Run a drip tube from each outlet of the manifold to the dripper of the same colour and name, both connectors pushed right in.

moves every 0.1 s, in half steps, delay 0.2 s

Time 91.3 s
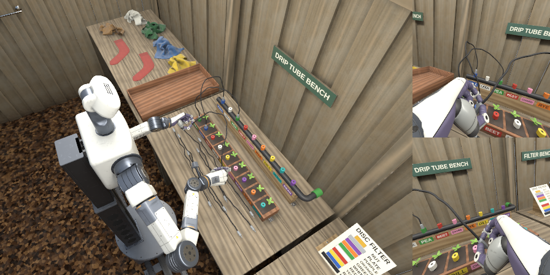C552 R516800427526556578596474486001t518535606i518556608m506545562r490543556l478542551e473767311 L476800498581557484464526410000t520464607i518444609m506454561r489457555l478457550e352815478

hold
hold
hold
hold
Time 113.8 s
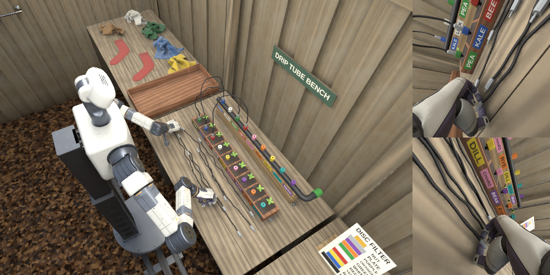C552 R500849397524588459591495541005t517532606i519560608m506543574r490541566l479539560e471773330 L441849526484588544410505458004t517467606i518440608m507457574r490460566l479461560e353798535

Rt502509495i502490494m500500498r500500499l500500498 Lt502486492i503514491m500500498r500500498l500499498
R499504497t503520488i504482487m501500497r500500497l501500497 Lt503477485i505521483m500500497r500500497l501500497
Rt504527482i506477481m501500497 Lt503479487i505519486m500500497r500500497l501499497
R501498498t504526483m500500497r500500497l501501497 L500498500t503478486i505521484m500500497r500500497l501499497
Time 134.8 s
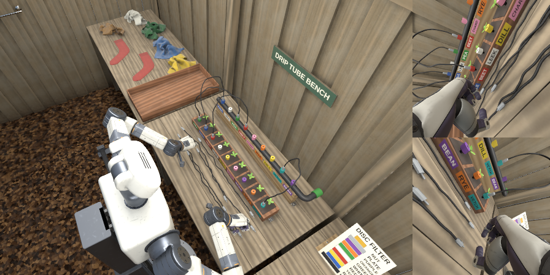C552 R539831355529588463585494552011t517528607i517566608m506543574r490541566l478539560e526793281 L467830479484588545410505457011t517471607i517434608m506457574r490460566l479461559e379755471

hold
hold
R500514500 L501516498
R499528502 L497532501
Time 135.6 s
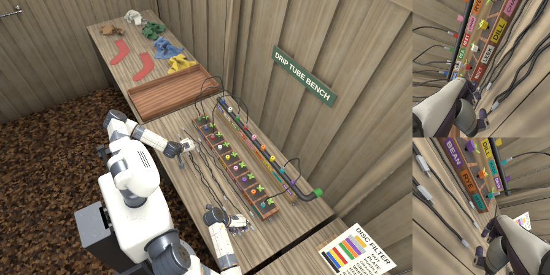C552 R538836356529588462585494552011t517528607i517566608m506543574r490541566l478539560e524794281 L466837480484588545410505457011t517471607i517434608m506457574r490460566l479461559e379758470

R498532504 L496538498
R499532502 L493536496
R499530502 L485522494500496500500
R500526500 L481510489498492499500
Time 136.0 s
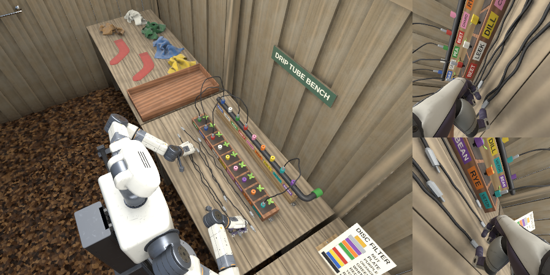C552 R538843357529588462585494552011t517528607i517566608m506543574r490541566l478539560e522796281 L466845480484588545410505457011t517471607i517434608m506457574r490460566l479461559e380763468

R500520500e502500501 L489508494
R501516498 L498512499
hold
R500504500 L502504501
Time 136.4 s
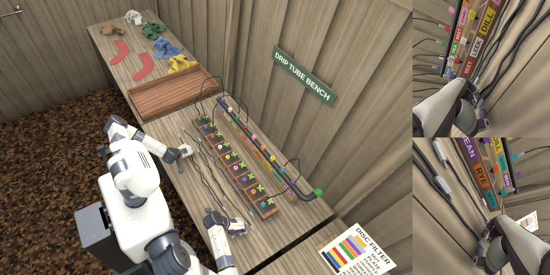C552 R537848357529588463585494552011t517528607i517566608m506543574r490541566l478539560e521797281 L463848478483588544411506454011t517471607i517434608m506457574r490460566l479461559e379765467

hold
hold
R503504499t502504500i501495500 L501500503t501497500i501505500
R504502497t501504501
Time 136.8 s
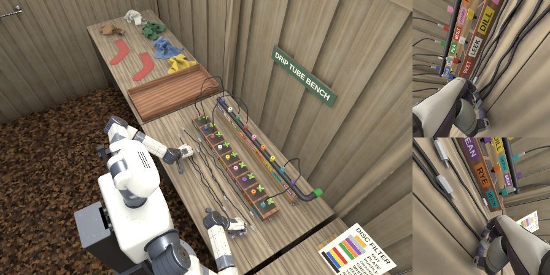C552 R537849357529588463585494552011t516528606i517566608m506543574r490541566l478539560e521797281 L463849478483588544411506454011t517471606i517434608m506457574r490460566l479461559e379766467

Ri500495500 Lt501497500i501505500
R501504498i501495500 Lt500497500i500505500
Rt501502500i501495500 Li500505500
R501504498t501502500i501495500 Lt500497500i500505500
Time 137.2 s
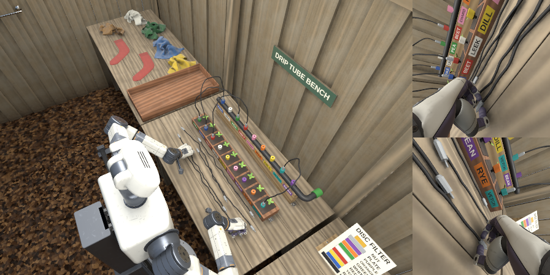C552 R538849357529588463585494552005t517532606i518561608m506543574r490541566l478539560e521797281 L463849479483588544411506454005t518469606i518439608m506457574r490460566l479461559e379766467

Ri500497500 Lt500501499i500501499
Rt502509496i502491495m500500499r500500499l500501499 Lt501491495i502510494m500500498r500500498l500500499
Rt503519488i504482487m500500497r500500497l501500497 L499502502t503480487i505519486m500500497r500500497l500500497
R501504498t504526481i505476480 Lt504473482i506524481m500500497l501500497
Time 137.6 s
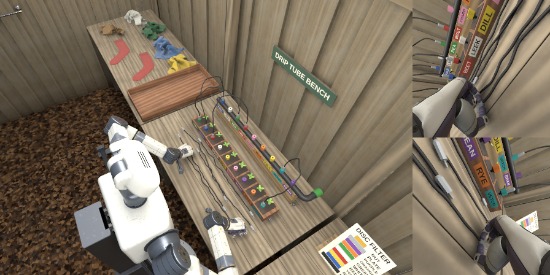C552 R538849357529588463585494552002t517533606i519557608m506543574r490541566l478539560e521797281 L463849479483588544411506454003t517467606i518442608m506457574r490460566l479461559e379766467

R501500498t504526482m500500497r500500497l501501497 L500498500t503476483i505522483m500500497r500500497
R500482500t504526483i506475481m500500497r500500497l501501497 L501480498t503478486i505521486m500500497r500500497l501499498
R499460502t504523486i505476482m500500497 L504460497t502482489i504517489m500500497l501499498
R505436503508500502500t504519489i505479485m500500497r500500497l500500498 L513438493496498495500t501487492i503513493m500500497r500500497l500500498
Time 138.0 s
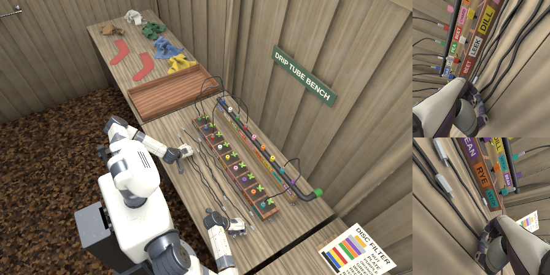C552 R538849357529588463585494552000t517536604i519557607m506543571r490541563l479540556e521797281 L463849479483588544411505454001t518466607i519443608m506457570r490460563l479461556e379766467

R512422500519500503500t503515492i504482488m500500497l500500498 L524424486489498487500m500500497l500500498
R524414497534502505500t503511495i503486492m500500497r500501497l500500498e520464452 L542416478480498475500m500500497r500499497l500500498
R531416497546504507500t502510495m500500497r500501497l500501498e516458434 L555418471472496464500
R534426500552504508500t502511495m500500497l500501498e506460428 L560426467468494459500m500500497r500499497l500499498
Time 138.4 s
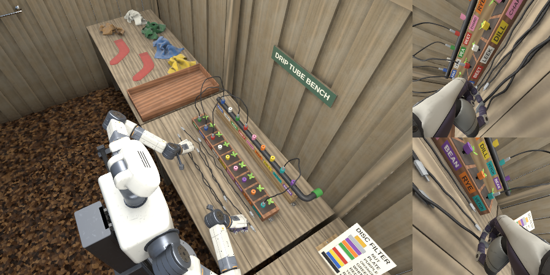C552 R539835358527592471585491552000t517536605i518557608m507543567r490541559l479540553e523795279 L467835477488591539412509453001t519466607i518443608m506457567r490460560l479460553e379759469

R528438504553506507500e497466432 L558434466467494457500
R522448505553508507500t502512494m500501498r500501499l500501499 L552446467467494457500
R518454508554508505500 L551454466467492457500m500498499r499499499l500499499
R515460510554510505500 L549460465467490457500
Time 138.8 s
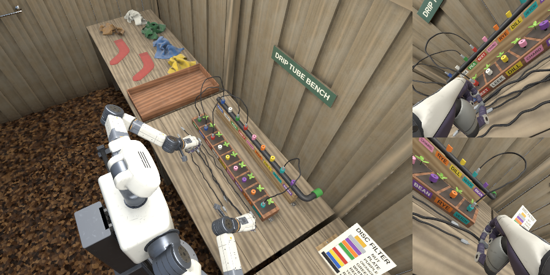C552 R545821359522597505588478542000t517535606i518556608m507544563r490541557l478541551e525787265 L480820469515597518419522446001t519466607i518443608m506457563r490459557l478459551e378750471

R513462514554512505500 L548462463467490457500
R510466519552512506500 L546464462467488457500e501536489
R505468523551514507500 L547466460466484458500e502556485
R502468526551516507500 L546468459468482459500e503576474
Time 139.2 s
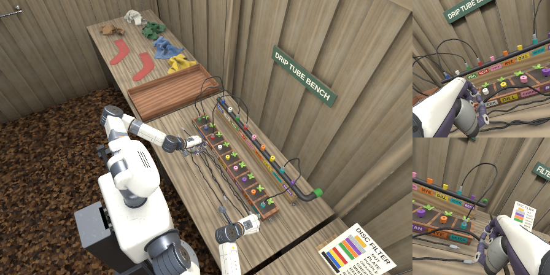C552 R548812363520589540592468525001t517535606i518556608m507545562r490542556l478542551e521784255 L491812461544590497431532434002t519466607i518443608m506455563r490458556l478458551e377751471

R498468529551518507500 L545470456468482459500e504590463
R492472532548520508500 L538470457468482462500
R485474535545520509500e459554532 L532472458469480465500
R484478532539518508500e463552539 L524478465473480471500
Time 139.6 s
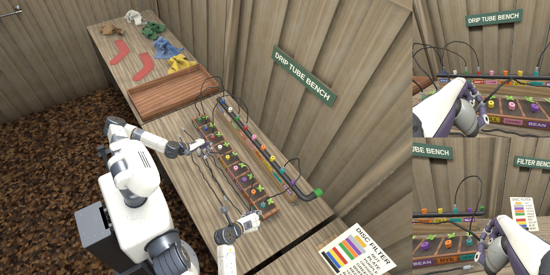C552 R549804370522571567595468502001t517535606i518556608m507545562r490542556l478542551e515788254 L501804451569571485450532419002t519466607i518443608m506455563r490458556l478458551e378765466

R485482528531516506500e466544536 L518482471479484477500
R490490518518510505500e477528526 L510490482487490486500
R496496507506504501500 L504496493
hold
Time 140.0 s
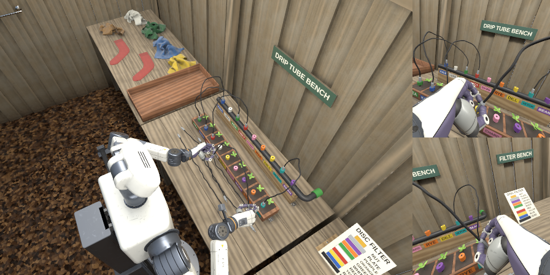C552 R546799377528553580596476483001t517535606i518556608m507545562r490542556l478542551e507799261 L507799444583554484466524409002t519466607i518443608m506455563r490458556l478458551e379783456

hold
hold
Lt499486491r500499500
hold
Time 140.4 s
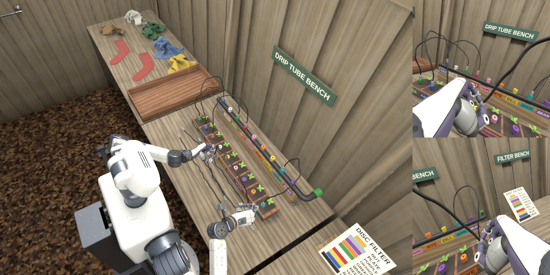C552 R545799377528553580595476482001t517535606i518556608m507545562r490542556l478542551e505800262 L507799444584553484467524408002t519466607i518443608m506455563r490458556l478458551e380785454

L501500498
Rt501511495i503486490m500501500r500501499
hold
Lt502487493i503514491
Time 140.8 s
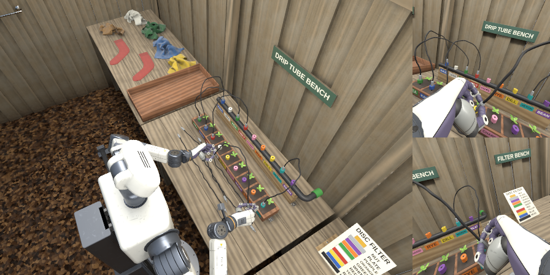C552 R545799377528553580595476483001t517535606i518556608m507545562r490542556l478542551e505800262 L507799444583553484467524409002t517466606i518443609m506455563r490457556l478458551e380785454

hold
hold
hold
hold
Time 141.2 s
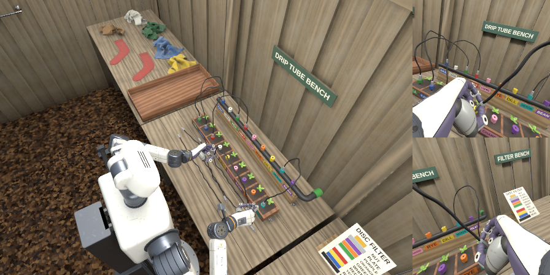C552 R545799377528553580595476483001t516535606i519556608m507545562r490543556l478542551e505800262 L507799444583553484467524409002t516466606i519443609m506455563r490457556l478458551e380785454

hold
hold
R502506513504504505500 L525490512491496500500
R503512524511508509500 L554480523481490497500
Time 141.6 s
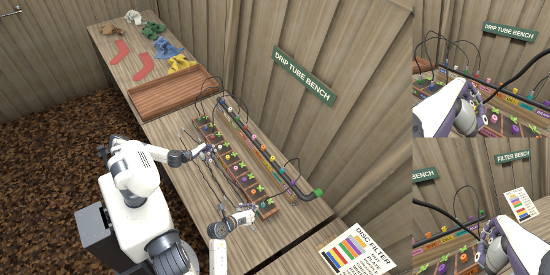C552 R545799377528553580595476483001t516535606i519556608m507545562r490543556l478542551e505800262 L507799444583553484467524409002t516466606i519443609m506455563r490457556l478458551e380785454

R505516537515510510500 L579470535473484494500
R507520541516512513500 L589470538471484495500e601536503
R505520544517512514500 L596468537472484496500t503486492i503515490e611530502
R504520546517512514500 L598474534477486496500t504483490i504517487e612526496
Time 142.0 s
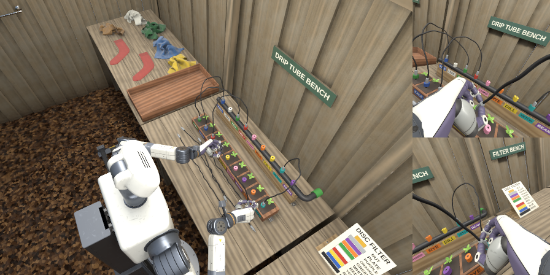C552 R546801383530548583595483476001t516535606i519556608m507545562r490543556l478542551e503804268 L519794449586548483475511404002t516466606i519443609m506455563r490457556l478458551e390791454

R504520546517514514500 L602480527482490495500t504480488i504520485e610522487
R506522547519514515500 L606488524488494493500t504478486i505522483e605514483
R511524554519512511500 L607494520494496494500t504475483i506524480e602508481
R517524560518508505500 L607500518498498495500t505473481i506525478e598502479
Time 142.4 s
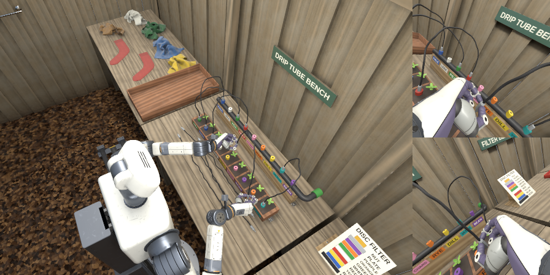C552 R548805392533540585594497465001t516535606i519556608m507545562r490543556l478542551e497810280 L540789455589542484483497401002t517466606i519443609m506455563r490457556l478458551e413796453

R523528558515504502500 L608504516499498493500e595496477
R524530548510502499500t503513494i503485489 L602512518
R522534530505500498500 L581528519500500496500t504473480
R520534518t503516493i504482487e508498514 L558544518
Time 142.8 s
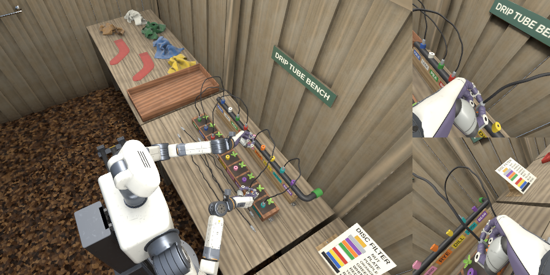C552 R552811404536531588592505461001t516535606i519556608m507545562r490543556l478542551e494814293 L563789459591538484484495401002t517466607i519443609m506455563r490457556l478458551e434797449

R518530510t502512495i503486490 L536548518
R512524507t501511495 L522538514
R507514504 L510522508t504475481i506525479
L504508502t503478485i505522483m500500499r500499499
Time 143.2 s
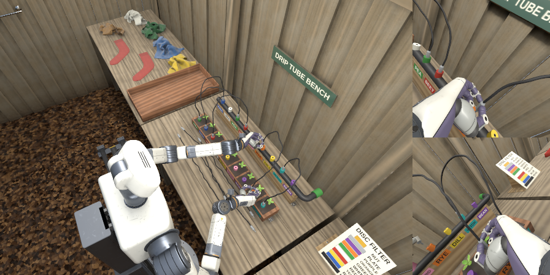C552 R556817408536530588592505461001t517535606i519556608m507545562r490543556l478542551e495813297 L574797463591537483484495401002t518465607i519443609m506455563r490457556l478458551e445796444

Lt502482489i504518487m500499498r500499498l500499499
Lt501487491i503514490
Lt501487492i503513491r500500499
Lm500501501l500501501
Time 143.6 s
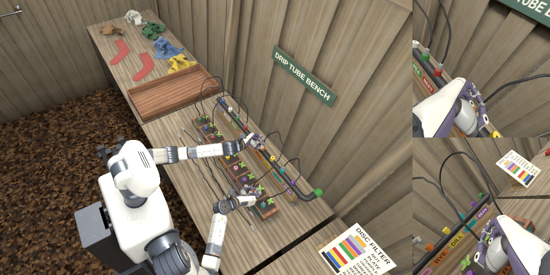C552 R556818408536530588592505461001t517535606i519556608m507545562r490543556l478542551e495813297 L575799463592537483484495401002t518466607i518443609m506454561r490456555l478457550e446796443

R501500498
hold
hold
Lr500500501l501500500
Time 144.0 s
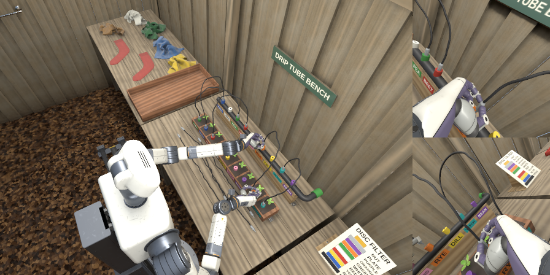C552 R556818408536530588592505461001t517535606i519556608m507545562r490543556l478542551e495813297 L575799463592537484484495401002t518466607i518443608m506455562r490457555l477458550e446796443

hold
hold
hold
hold
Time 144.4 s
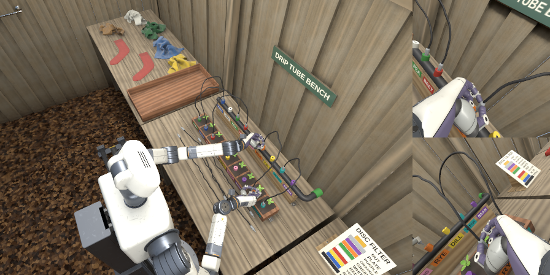C552 R556818408536530588592505461001t517535606i519556608m507545562r490543556l478542551e495813297 L575799463592537484484495401002t518466607i518443608m506455562r490457555l478458550e446796443

R505506498498500495500 L502508505510500499500
R512512500499500490500 L504516509519500499500
R512514500 L506518510516500500500
R511510501499500497500 L507512508
R508508502 L506508506
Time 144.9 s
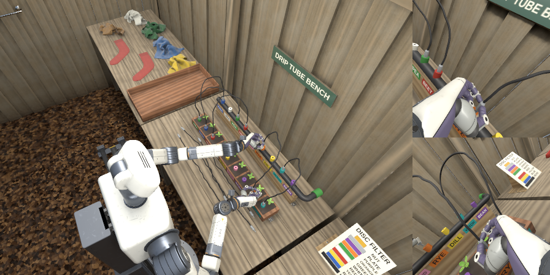C552 R557819408537529588592501461001t517535606i519556608m507545562r490543556l478542551e495813297 L576800464592537486484502401002t518466607i518443608m506455562r490457555l478458550e446797442

R507508504 L505506503
R505506503 L505506503
R504506502 L505506503e504496502
R502508501 L502508501e501498503
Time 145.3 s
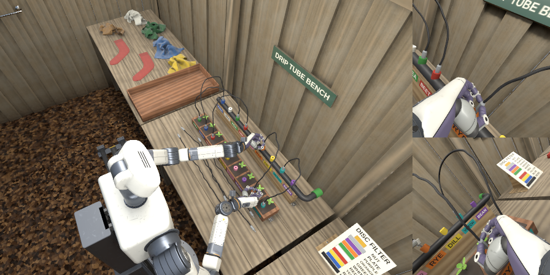C552 R559822408538529588592500461001t517535606i519556608m507545562r490543556l478542551e495813298 L577803466592538487484505401002t518466607i518443608m506455562r490457555l478458550e447797441

R500512500 L497512501
R497516501t501513494i503485489 L498516499
R497520501t501516493i503483487 L499520497t501484491i504516490m500500501
R497522501t502519491i504480485 L499524497t501481489i504518488
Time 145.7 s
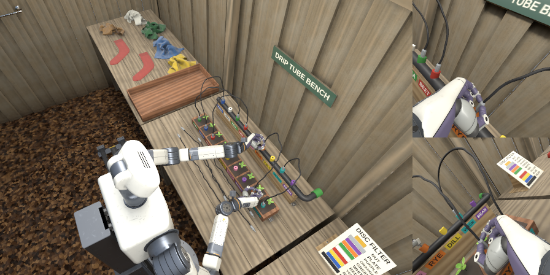C552 R560822409538529588592500461001t518534606i519556608m507545562r490543556l478542551e495813298 L577804466592537487484505401002t519466606i518443608m506455562r490457555l478458550e447797442

R498522504t502521488i505478482 L501526498t501479487i505520485
R497522501t503523486i506477479 L501522498t501477484i505522482
Rt503525484i506475477 Lt502474482i506524480
R499520502 Lt502473481i506525478
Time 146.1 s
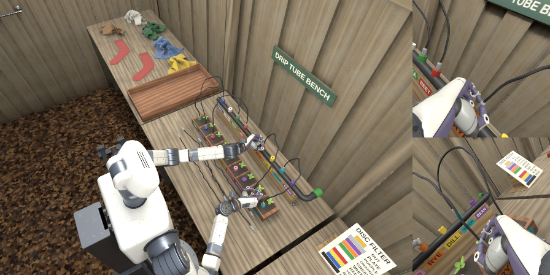C552 R559824409538528588592500461001t518535606i519556608m507545562r490543556l478542551e495813298 L577805466592537487484506401002t519466606i519443608m506455563r490457555l478458550e447797441

hold
Rt503525485 Lt502474481
hold
hold
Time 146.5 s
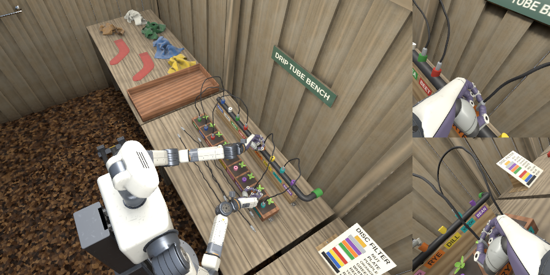C552 R559824409538528588592499461000t518536605i519557608m507545562r490543556l478542551e495813298 L577805465592537487484506401001t519465606i519443608m506455563r490457555l478458550e447797440

hold
hold
R498510499t502520488i505478482e503498495 L501510503t501478486i505522483
R499500497t501508496i502490494e507498492 L501500503t500491496i501510495
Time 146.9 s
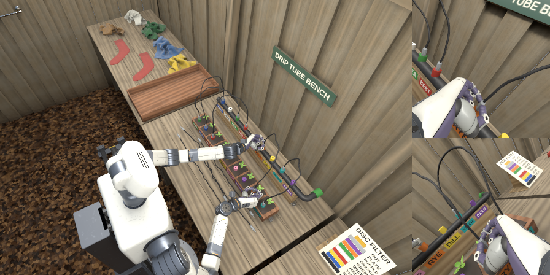C552 R559824409538528588592499461000t518536605i519557608m507545562r490543556l478542551e495813298 L577805465592537487484506401001t519465606i519443608m506455563r490457555l478458550e447797440

R501496498t500499500i500501500 L501498503t500501500i500499500
R503494499t500497501i499503500 L499494502t500503500i500497500
R504488500497500501500t500497501i499503500 L504486502t500504500i500496500
R505482503492500502500 L509478500
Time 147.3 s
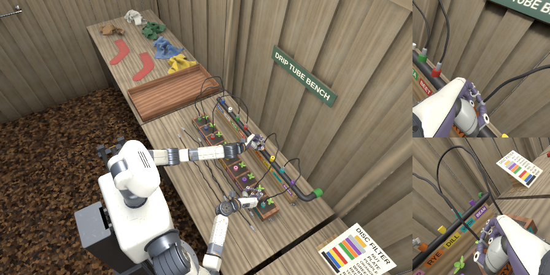C552 R559824408538529588592500461002t518534606i520557608m507545562r490543556l478542551e496813297 L577805466592538487484505401002t519466607i518443609m506455563r490457555l478458550e447797441

R504480502488500505500t500499499i500501500 L509476500
R502482501488500505500t500500499i499502500m500500501r500499501l500500501 L504480500t500499500i500498500m500501504r500501502l500501501
R500488500t500501500m500499505r500498504l500499504 L500488500t499499500m500502507r500502506l501502505
R499494502497500501500m500498507l500499503 Li500499499m500502508r500502504l500502504
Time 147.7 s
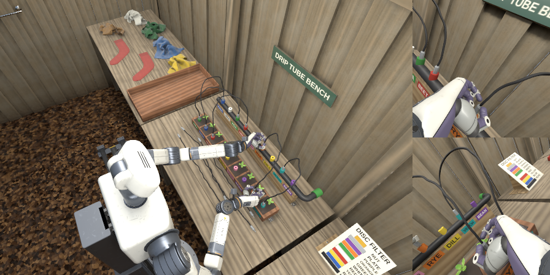C552 R560820409537534586592500461006t518532607i519560608m507545562r490543556l478542551e497813298 L578801466592538487484505401007t519470607i518439609m506455563r490457555l478458550e449796442

Rm500498507r500499507l501498505 Lt499499500m500500506r500503504l501501506
R500500500m500500506r500499505l500500503 Lt499499500m500500504r500502504
Rt499505500i500495500m500500505r500499506l501499505 Lt499495500i500505500m500499503r500501506l501501504
L497502501m500500502
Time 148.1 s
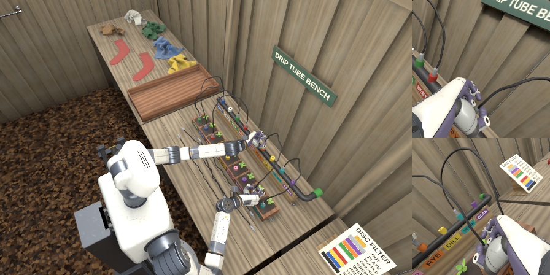C552 R560819409537537585592500461005t518532606i518562608m507543569r490541560l478540555e498812299 L578799466592538487484505401006t518468607i518438608m506457571r490459561l478460555e449795442

R500502500i501495500 Li500505500r500499502
R500504500i501495500 Li501505500
R500504500i501495500 L499504502t500498499i501505500
R500506500t500502500i500495500 L499506502t500498499i501505500
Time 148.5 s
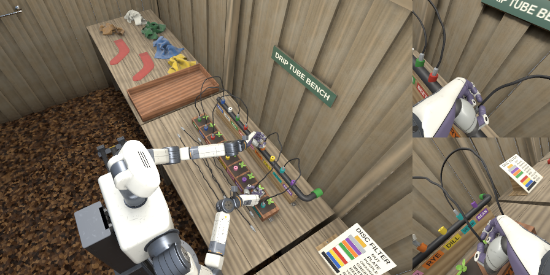C552 R560819409537537585592500461000t517536607i518557608m507543574r490540566l479539559e498812299 L578799466592538487484505401000t518465607i518442608m506457574r490460566l479461559e448795442

R500508500t500503500i500494499 L500508500t500502499i501505499
R500512500t500500499i500498499 L502514501i500505499
R500516500t502512493i503488492m500500499r500500498l500500499 L502518501i500505499
R502516501t503523484i505480483m500500497r500500497l500500497 Lt499499500i499500500
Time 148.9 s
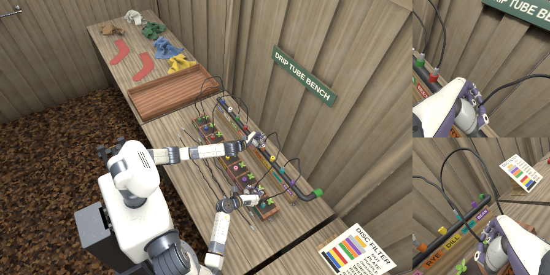C552 R560819408537537585592500461000t517536607i519554609m507543574r490540566l479539559e498812299 L578800466592538487484505401000t518465607i520447608m506457574r490460566l479461559e448796442

Rt504529478i507475477 L502512501t500487494i502509494m500500498r500500499l500499499
Rt504527480i506476480m500500497r500500497l501500497 Lt502477486i505518485m500500497r500500497l500500498
Ri506477481m500500497r500500497 Lt503471479i506524478m500500497l501500497
Rm500500497r500500497l501501498 Lt503472480i506524479m500500497r500500497l501499497
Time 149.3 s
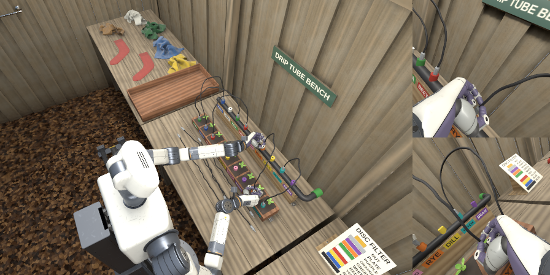C552 R560820408537537585592500461000t519538605i519551606m507543571r490540564l479539557e498812299 L578800466592537487484505401000t519466606i519449607m506457574r490460566l479461559e448796442

R504514500m500500497r500500497l500500498 L503514504m500500497r500500497l501499497
R504520500m500500497r500500497l500500498 L505522507t503473481m500500497r500500497e500500500
R508530502m500500497l500500498 L507532508m500500497r500500497l500500498e502500496
R510540503m500500497r499501498l500501498 L509542509i506524479m500500497r500500497l500500498e503504490
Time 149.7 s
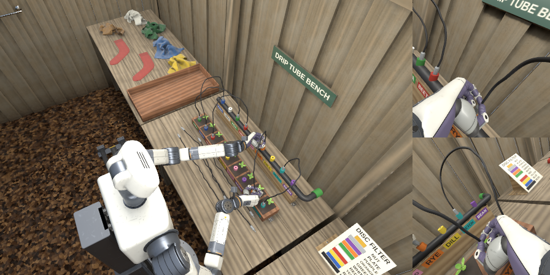C552 R560820408537537585592500461000t519539605i519551606m507543568r491540560l479540554e498812299 L578801466592537487484505401000t519463605i520450607m507457570r490460562l479460555e448796442

R511550504 L510554508t502475483i505522481m500500497l500500498e503508486
R513556505m500501498r500501498l500501499 L511564509t502477485i505521483m500500497r500499498l500499498e504512484
R513556505t503525482r500501499l500501499 L511570509t502476485i505522483m500499498e502512483
L511570509t502476484i505522482e499512486
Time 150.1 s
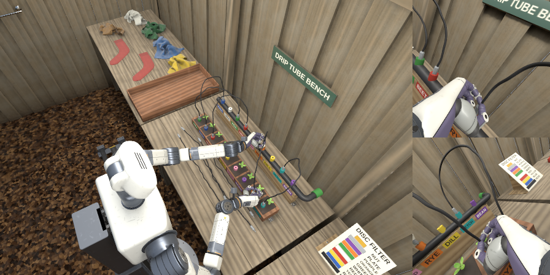C552 R560822409537535586592499461000t519539604i520551606m507543564r490540558l479540552e498812300 L578801467593536487484506401000t519462605i520450606m507456566r490460558l479460553e449795441

R514554503t503525483i506477483m500501499r500502499 Lm500499499r499499499l500499500
L510570508496498507500t502475484i505523482
Lr499498499
Lt502474483i505523481
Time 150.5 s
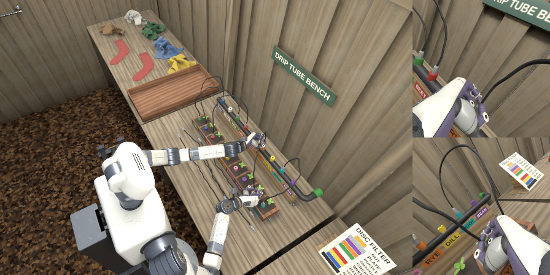C552 R560822409537535586592499461000t519539603i520551605m507545563r490541557l478541551e498812300 L578802467593535487484507402000t520463604i520450605m507455564r490459557l478459552e450795441

Ll500500499
L511570506
L511572504
L511576504m500500499
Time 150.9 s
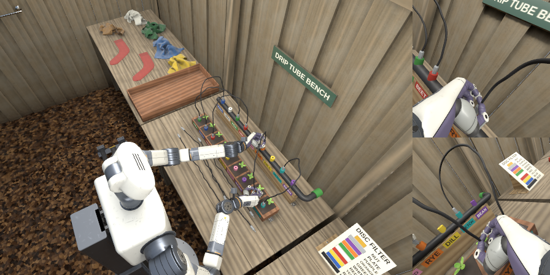C552 R560822409537535586592499461000t519539603i520551605m507545562r490543556l478541551e498812300 L578802467593535487484507402000t520462604i520450605m507455563r490457556l478458551e450795441

L511578504
L511578506
L510572510
hold
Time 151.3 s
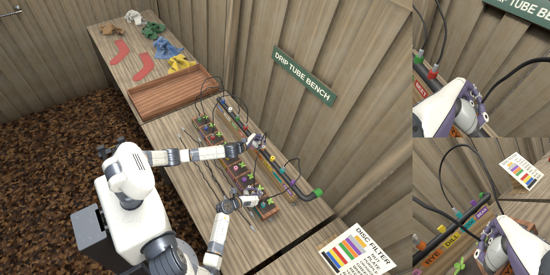C552 R560822409537535586592499461000t519539603i520551605m507545562r490543556l478541551e498812300 L579803466593535487484507402000t520462604i520450605m507455563r490457556l478458551e451796440

hold
R509532500t502524484i505478484 L505542507t502475484i504523482m500500501
R503512499t501515492i503488492m500500502r500499502l500499501 L502514505t500484492i502513491m500501504r500500502l501501502
R503504499t499499500i499504500m499499505r500499503l500499503e501500489 L502502505t498499500i499495499m500500507r500502507l501502505
R499498497t499490503i498514502m499499510r499499506l500499505 L496492503t498508502i498485501m500501510r500502508l501503506
